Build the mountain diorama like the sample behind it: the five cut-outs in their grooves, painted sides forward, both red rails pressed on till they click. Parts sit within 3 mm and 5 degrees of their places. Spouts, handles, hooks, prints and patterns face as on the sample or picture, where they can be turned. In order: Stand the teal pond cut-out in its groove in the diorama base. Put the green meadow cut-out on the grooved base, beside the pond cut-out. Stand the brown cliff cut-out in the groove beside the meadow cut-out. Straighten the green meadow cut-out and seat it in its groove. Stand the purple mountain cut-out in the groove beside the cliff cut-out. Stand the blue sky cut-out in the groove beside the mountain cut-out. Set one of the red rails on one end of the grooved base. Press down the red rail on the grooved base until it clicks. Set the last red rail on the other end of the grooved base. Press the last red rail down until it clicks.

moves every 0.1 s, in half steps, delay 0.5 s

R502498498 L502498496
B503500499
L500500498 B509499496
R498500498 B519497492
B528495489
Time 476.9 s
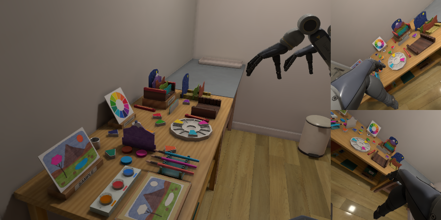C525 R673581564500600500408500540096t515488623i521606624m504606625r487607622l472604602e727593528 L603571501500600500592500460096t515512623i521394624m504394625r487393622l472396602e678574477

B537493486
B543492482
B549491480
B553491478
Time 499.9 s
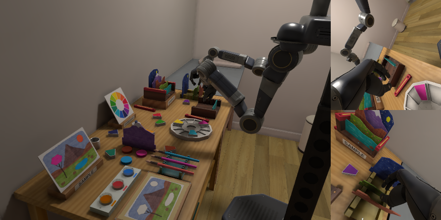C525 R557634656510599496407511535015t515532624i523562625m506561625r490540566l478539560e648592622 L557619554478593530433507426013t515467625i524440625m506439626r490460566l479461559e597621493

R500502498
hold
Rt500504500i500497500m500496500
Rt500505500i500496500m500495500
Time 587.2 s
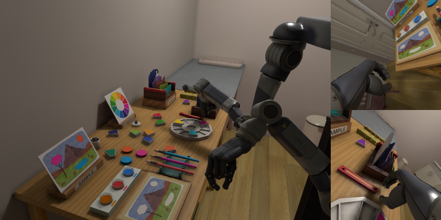C525 R558646562503600506551493586027t515526625i524568625m506568625r490540566l479539560e589618475 L541619387497592462598510517012t515467625i523440626m506439625r490460566l478461560e621622381

R500424500500476500500t500497500i500503500m500503500
R498430502500468500500
R494448503500464500500t500497500
R491472505500462500500
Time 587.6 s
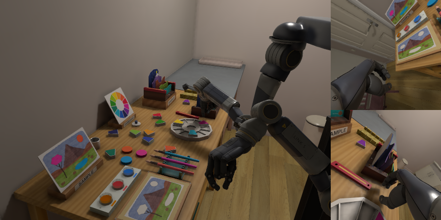C525 R558642562503600506549493587027t515526625i524568625m506568625r490540566l479539560e588618475 L541619387497592462598510517012t515467625i523440626m506439625r490460566l478461560e621622381

R491488507498462500500
R493496507498462500500
R491500507500462500500
R493500505500462500500
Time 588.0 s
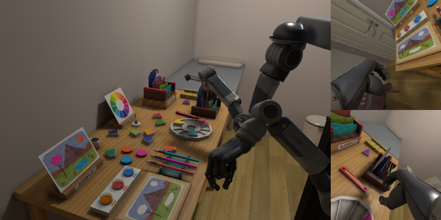C525 R557628563502600506528493596032t515523625i524570625m506571626r490540566l479539560e586617476 L541619387497592462598510517012t515467625i523440626m506439625r490460566l478461560e621622381

R491500505500462500500
R491498505500464502500
R491498507500464502500
R491500507498462500500
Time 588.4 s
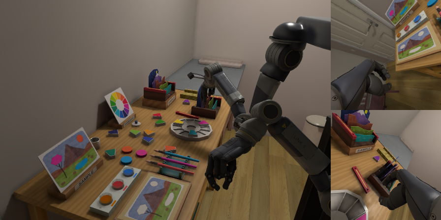C525 R555627564501600506500494600033t515523625i524571625m506571626r490540566l479539560e589618478 L541619387497592462598510517012t515467625i523440626m506439625r490460566l478461560e621622381

R491500505498462500500
R491500505500462500500
R491498505500462500500
R491498507500462500500
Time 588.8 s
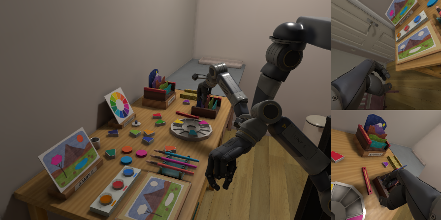C525 R552627566499600505472495596033t515523625i524571625m506571626r490540566l479539560e591619481 L541619387497592462598510517012t515467625i523440626m506439625r490460566l478461560e621622381

R491498507500462500500
R491500505498462500500
R491498505498462502500
R491500507500462500500
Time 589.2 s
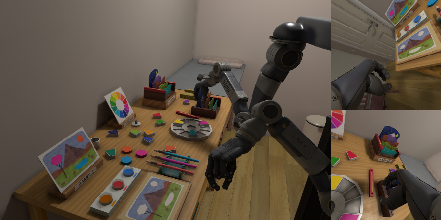C525 R550627567498600504446496584033t515523625i524571625m506571626r490540566l479539560e589619484 L541619387497592462598510517012t515467625i523440626m506439625r490460566l478461560e621622381

R491498507500462500500
R491498505500462500500
R491500505500462500500
R491500505500464500500e475482532
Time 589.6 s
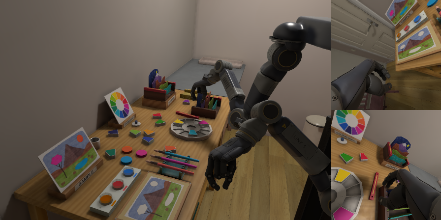C525 R547627569497600502424496565033t515523625i524571625m506571626r490540566l479539560e584617489 L541619387497592462598510517012t515467625i523440626m506439625r490460566l478461560e621622381

R491498505500464500500
R491498505500462500500
R491498505500462500500
R491498505500462498500
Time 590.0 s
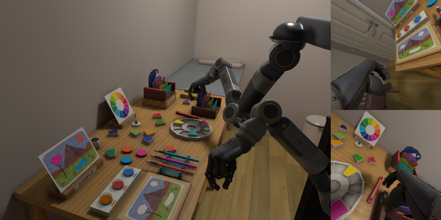C525 R545628570497600501409497540033t515523625i524571625m506571626r490540566l479539560e579614496 L541619387497592462598510517012t515467625i523440626m506439625r490460566l478461560e621622381

R491498505500462498500
R491498507500464500500
R491498505500464500500
R491498505500462500500
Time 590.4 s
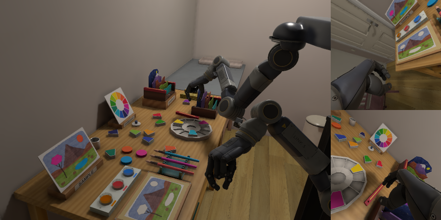C525 R543628572497600500401497513033t515523625i524571625m506571626r490540566l479539560e575611504 L541619387497592462598510517012t515467625i523440626m506439625r490460566l478461560e621622381

R489498505500462500500
R489498505500462500500
R491498505502462500500
R491498505502464500500
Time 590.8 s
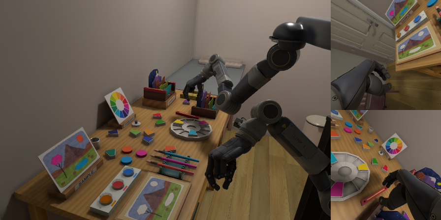C525 R540628573498600500401498485033t515523625i524571625m506571626r490540566l479539560e573607512 L541619387497592462598510517012t515467625i523440626m506439625r490460566l478461560e621622381

R491498505500464500500
R491498505500462500500
R491502505500462500500e508478537
R491516505500462498500e512480535
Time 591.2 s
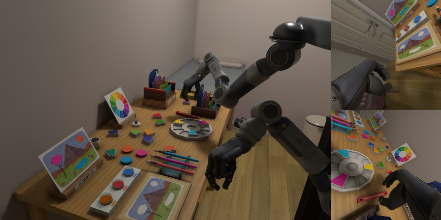C525 R538628575499600500410499457033t515523625i524571625m506571626r490540566l479539560e572602520 L541619387497592462598510517012t515467625i523440626m506439625r490460566l478461560e621622381

R494534503500464498500
R496554502500468500500
R498570500500472500500
R500562500502480502500
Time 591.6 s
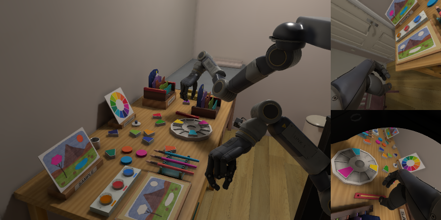C525 R535628576499600499426499433033t515523625i524571625m506571626r490540566l479539560e573597528 L541619387497592462598510517012t515467625i523440626m506439625r490460566l478461560e621622381

R500540498502490502500
R502518498
R502506498
hold
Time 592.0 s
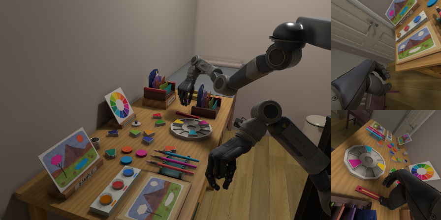C525 R534640577501600499444500417033t515523625i524571625m506571626r490540566l479539560e575594533 L541619387497592462598510517012t515467625i523440626m506439625r490460566l478461560e621622381

R502498498500500500500
hold
hold
R502486498
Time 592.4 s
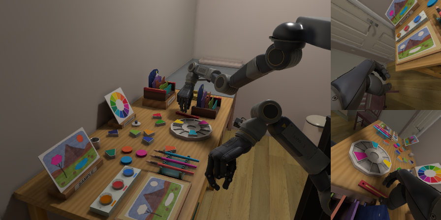C525 R534646577500600500448500415033t515523625i524571625m506571626r490540566l479539560e576593534 L541619387497592462598510517012t515467625i523440626m506439625r490460566l478461560e621622381

R498472500
R485458511503500506500
R470454519507500511500
R468488521507500513500
R472526517507500511500
R485538511
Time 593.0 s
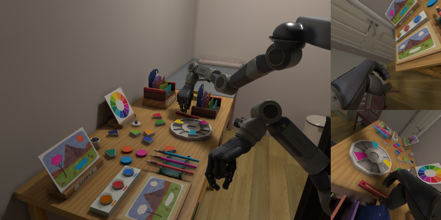C525 R534644577500600500448500415033t515523625i524571625m506571626r490540566l479539560e575593534 L541619387497592461598510517012t515467625i523440626m506439625r490460566l478461560e621622381

R496530504
R502516498
R504506498
hold
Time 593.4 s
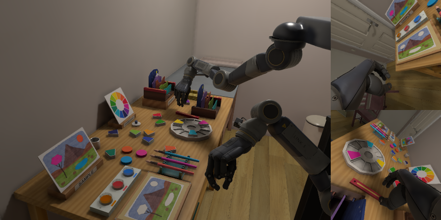C525 R527640581493600504448499414033t515523625i524571625m506571626r490540566l479539560e574589537 L541619387497592462598510517012t515467625i523440626m506439625r490460566l478461560e621622381

hold
hold
R502506498500498502500
R502516496t500504500i500497500m500496500
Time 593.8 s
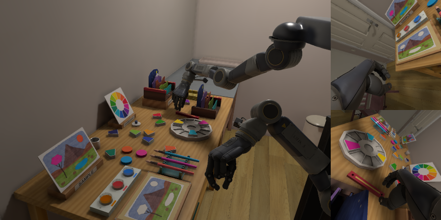C525 R526646583492600505448500414033t515523625i524571625m506571626r490540566l479539560e574588538 L541619387497592461598510517012t515467625i523440626m506439625r490460566l478461560e621622381

R502524496t501506499i500499500m500498499
R502526498502500500500t500503500i500498500m500497500
R502522498t500505499i500499500m500498499
R502516498t500509498i499496499m500495499r500500498l500500498
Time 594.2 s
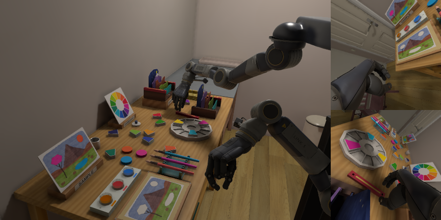C525 R526647583491599505449500414033t515523625i524571625m506571626r490540566l479539560e575588539 L541619387497592462598510517012t515467625i523440626m506439625r490460566l478461560e621622381

R502508498t500501500i500499500m500499500r499500500l500499500
Rt500497501r500500501
Rm500502501l500500501
Rt500502500i500497500m500497500
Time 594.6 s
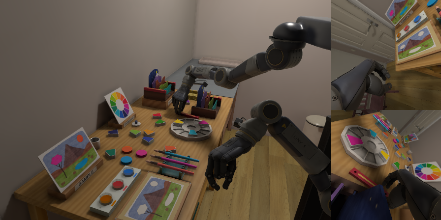C525 R526652583491599506449500414026t515527624i524568625m506568625r490540566l479539560e575587539 L541619387497592461598510517012t515467625i523440626m506439625r490460566l478461560e621622381

Rt500505500i500496500m500495500
hold
Rt500504500i500496500m500495500
Rt500499500i500496500m499500500
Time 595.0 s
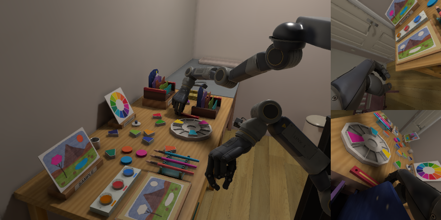C525 R526654583491599506449500414024t515528624i524567625m506567625r490540566l479539559e576587540 L541619387497592461598510517012t515467625i523440626m506439625r490460566l478461560e621622381

Ri500496500
Rt500502499i500501500m500499499
Rt501510498i499499500m500495499r500500499l500500499
Rt501516496i499496499m500493498r500500497l501500497
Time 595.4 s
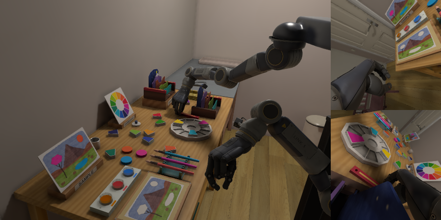C525 R526654583491599506449500414016t515532625i524563625m507563625r490540566l478539559e576587540 L541619387497592461598510517012t515467625i523440626m506439625r490460566l478461560e621622381

Rt502517495i499493498m500492497
Rt501515495i499492497r500500497
Rt501515495m500490496r500500497l501500498
Rl500500498
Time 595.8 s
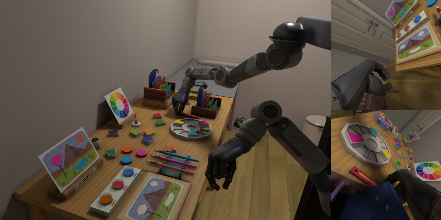C525 R526654583491599506449500414015t515532624i524562625m506562625r490540566l478539559e576587540 L541619387497592461598510517012t515467625i523440626m506439625r490460566l478461560e621622381

Rr500500497l500500498
Rm499491497r500500497l500500498
R502494498
R502482498500502500500r500501497l500501498
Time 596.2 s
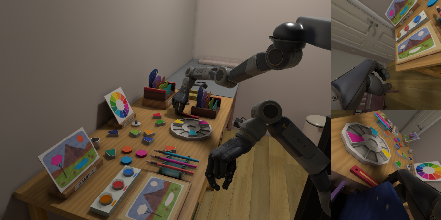C525 R526654583491599506449500414013t515534624i523561625m507561625r490540563l479539556e576587540 L541619387497592461598510517012t515467625i523440626m506439625r490460566l478461560e621622381

R502466496500506500500
R502440498500510500500
R502416496500514500500r499501499l500501499
R502400498500518500500
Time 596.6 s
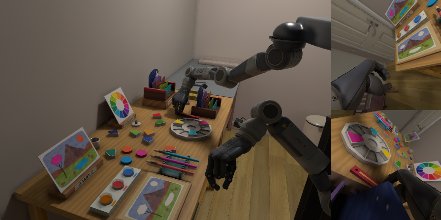C525 R526653583491599506449500414013t515533624i523561625m506561626r491540559l479539554e576587540 L541619387497592461598510517012t515467625i523440626m506439625r490460566l478461560e621622381

R502394496500520500500
R504390498500522500500m500491496r500501499l500501499
R506394497498526500500
R511408495498532500500
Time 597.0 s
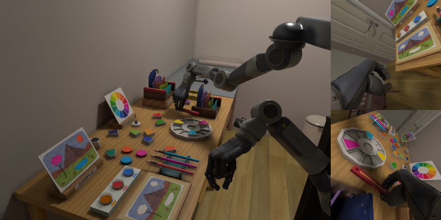C525 R526641583491599507443500418013t515533624i523561625m506561626r490541557l479540552e574591535 L541619387497592461598510517012t515467625i523440626m506439625r490460566l478461560e621622381

R515424495500536500500
R517448494500538500500e486506480
R519468494500538500500e488510477
R521486494500536500500
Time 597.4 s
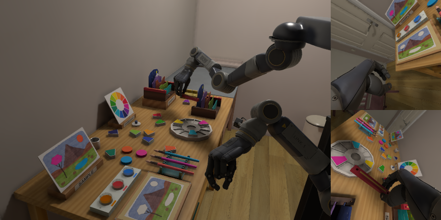C525 R526619582492599508430500429013t515533624i523561625m507561626r490542556l478542551e571590533 L541619387497592461598510517012t515467625i523440626m506439625r490460566l478461560e621622381

R523498494500536500500
R523506492498538500500
R523508492500538500500
R523508492500536500500
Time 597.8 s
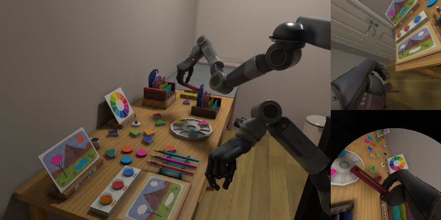C525 R529607581495599510413500451013t515533624i523561625m507561625r490542556l478542551e568592529 L541619387497592461598510517012t515467625i523440626m506439625r490460566l478461560e621622381

R525510495500536500500
R523510494500538500500
R523508494500538498500
R523508492500536498500
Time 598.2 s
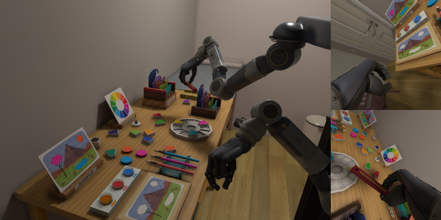C525 R534607580497599510403500478013t515533624i523561625m507561625r490542556l478542551e569598523 L541619387497592461598510517012t515467625i523440626m506439625r490460566l478461560e621622381

R523508492500536500500
R523508492500538500500
R523508494500538500500
R525508495500536500500
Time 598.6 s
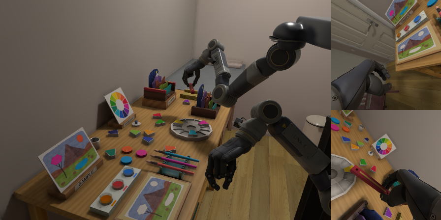C525 R539610579501599511400500506013t515533624i523561625m507561625r490542556l478542551e571603516 L541619387497592461598510517012t515467625i523440626m506439625r490460566l478461560e621622381

R525508493500536500500
R523508492500538500500e507516467
R523508494500538500500i500494498m499490495r500501499
R523508494500538500500
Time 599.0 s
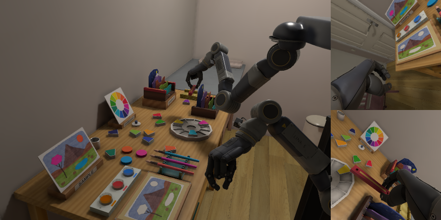C525 R543612578504599510406500534013t515533624i523561625m507561625r490542556l478542551e573608509 L541619387497592461598510517012t515467625i523440626m506439625r490460566l478461560e621622381

R523510492500538500500
R523510492500536498500
R525508495502536498500
R525508495500538500500
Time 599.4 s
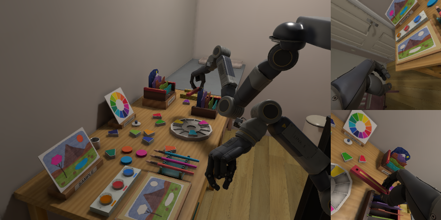C525 R548614577506599508419500559013t516533624i524561625m507561625r490542556l478542551e576611502 L541619387497592461598510517012t515467625i523440626m506439625r490460566l478461560e621622381

R523508494500538500500
R523508494500538500500
R523510494500536500500
R523508492500536500500
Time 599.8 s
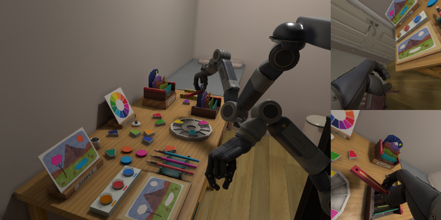C525 R553617576509599507439500579013t516533624i524561625m507560625r490543555l478542551e579614497 L541619387497592461598510517012t515467625i523440626m506439625r490460566l478461560e621622381

R525508493500538500500
R525508495500538500500
R523508494500538500500
R523510494500538500500
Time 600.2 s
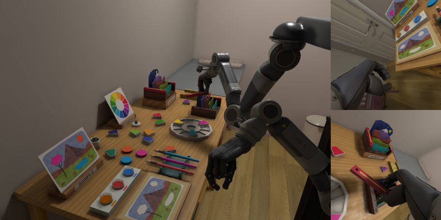C525 R558619575510599504463500593013t516533624i524561625m507560625r490543555l478542551e582616493 L541619387497592461598510517012t515467625i523440626m506439625r490460566l478461560e621622381

R523510494500536500500
R525512495500536500500
R523516494500538500500
R519536494500534500500
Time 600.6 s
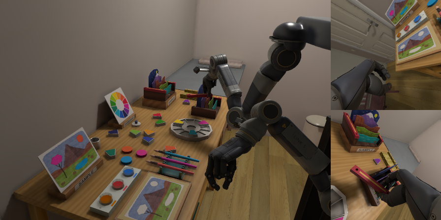C525 R563621574510599501491500600013t516533624i524561625m507560625r490543555l478542551e583617490 L541619387497592462598510517012t515467625i523440626m506439625r490460566l478461560e621622381

R515554495500530500500
R510552499500520500500
R504538498500512500500
R502520498
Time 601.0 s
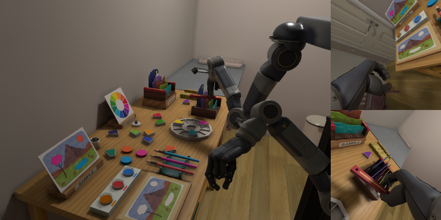C525 R567624572510599498520500598013t516533624i524561625m507560625r490543555l478542551e584617489 L541619387497592462598510517012t515467625i523440626m506439625r490460566l478461560e621622381

hold
hold
R502500498
hold
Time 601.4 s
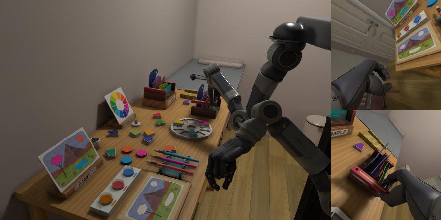C525 R569635572510599496535500594013t516533624i524561625m507560625r490543555l478542551e588619487 L541619387497592462598510517012t515467625i523440626m506439625r490460566l478461560e621622381

hold
hold
R505502509500496502500
R509508515502494504500
R509508511
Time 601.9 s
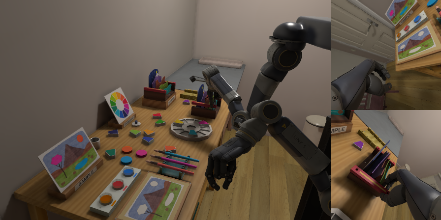C525 R569636572510599496536500593013t516533624i524561625m507560625r490543555l478542551e588619487 L541619387497592462598510517012t515467625i523440626m506439625r490460566l478461560e621622381

R504506502
R502504498
R502504498
R502506500
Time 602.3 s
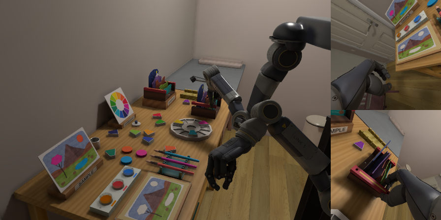C525 R570637574509600497533500594013t516533624i524561625m507560625r490543555l478542551e589619487 L541619387497592462598510517012t515467625i523440626m506439625r490460566l478461560e621622381

R502506500
R502506498
R502508498
hold
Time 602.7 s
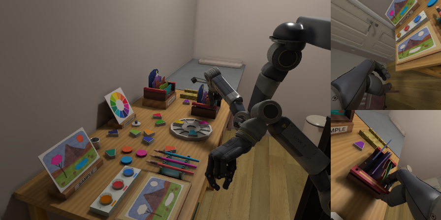C525 R570638574508600497533500594013t516533624i524561625m507560625r490543555l478542551e590619487 L541619387497592462598510517012t515467625i523440626m506439625r490460566l478461560e621622381

hold
hold
Rt500508498i499497499m499495498
Rt500499500i500499500m500499500
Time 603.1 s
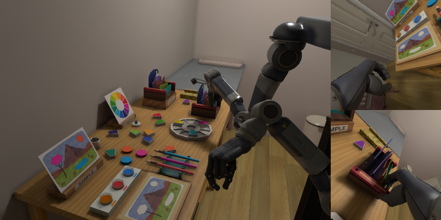C525 R570640574508600497533500594013t516533624i524561625m507560625r490543555l478542551e591620487 L541619387497592462598510517012t515467625i523440626m506439625r490460566l478461560e621622381

Rt500499500i500502500m500501500
Rt500498500i500503500m500503500
Rt500497500i500504500m500504500
Rt500496500i500504500m500504500
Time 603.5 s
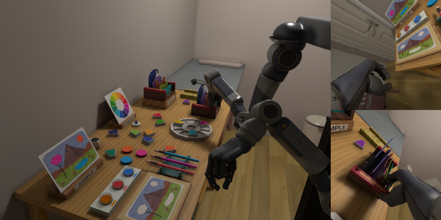C525 R570640574508600497533500594013t516533624i524561625m506560625r490543555l478542551e591620487 L541619387497592462598510517012t515467625i523440626m506439625r490460566l478461560e621622381

Ri500502500m500503500r500499501l500499501
Ri500501500m500502500r500499502
Ri500501500r500499505l501498505
Rm500501500r500499504l501499504
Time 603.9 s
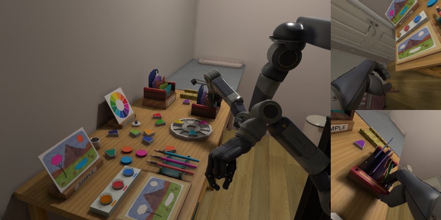C525 R570640574508600497533500594019t516530625i524564625m506563625r490543555l478542551e591620487 L541619387497592462598510517012t515467625i523440626m506439625r490460566l478461560e621622381

Rt499500500r500499507l501499506
Rl500499504
R500494496504500500500r500499505l500499504
R501486494512502503500
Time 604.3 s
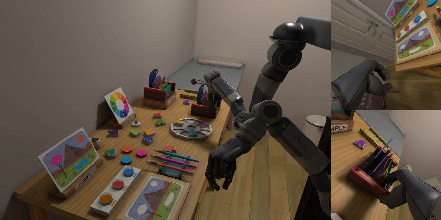C525 R570640574508600497533500594024t516527625i524566625m506566625r490542558l478541552e591620487 L541619387497592462598510517012t515467625i523440626m506439625r490460566l478461560e621622381

R499484490520504500500
R497488486527504493500
R493492485529504487500
R492498483530502483500
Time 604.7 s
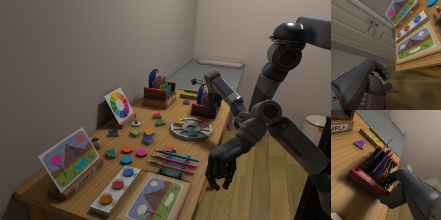C525 R570640574508600498533499594025t515526625i524567625m506567625r490541565l478539559e592620486 L541619387497592462598510517012t515467625i523440626m506439625r490460566l478461560e621622381

R494502483528502481500
R494502483528504481500
R485504486528504481500
R475506493528504479500
